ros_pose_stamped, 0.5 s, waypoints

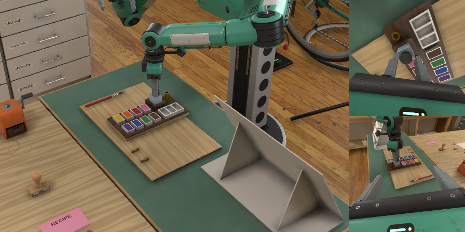R 528 -125 1075, 42 85 -31, 91 -37 19, 110. L 607 189 902, 0 0 -100, 69 72 0, 35. Camera 1593 1439 1975, -52 -61 -60, -76 65 0
right_pose: {position: {x: 0.5277, y: -0.1253, z: 1.0752}, orientation: {x: -0.638, y: -0.497, z: -0.528, w: 0.259}}
right_gripper: {position: 0.1100}
left_pose: {position: {x: 0.6067, y: 0.1893, z: 0.9023}, orientation: {x: 0.374, y: 0.928, z: 0.002, w: 0.001}}
left_gripper: {position: 0.0354}

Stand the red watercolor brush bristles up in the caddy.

right_pose: {position: {x: 0.5274, y: -0.1259, z: 1.0753}, orientation: {x: -0.638, y: -0.497, z: -0.528, w: 0.258}}
left_pose: {position: {x: 0.6404, y: 0.1209, z: 0.9023}, orientation: {x: 0.243, y: 0.956, z: -0.006, w: 0.164}}
left_gripper: {position: 0.0274}
